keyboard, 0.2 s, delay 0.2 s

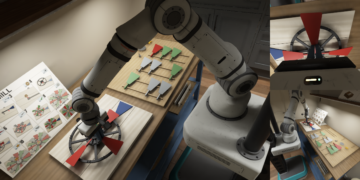R -230 662 422, 0 100 -1, -56 -1 -83, 5. Base. Camera 744, -9 70 71, 99 13 0

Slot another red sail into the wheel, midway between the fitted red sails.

> x5
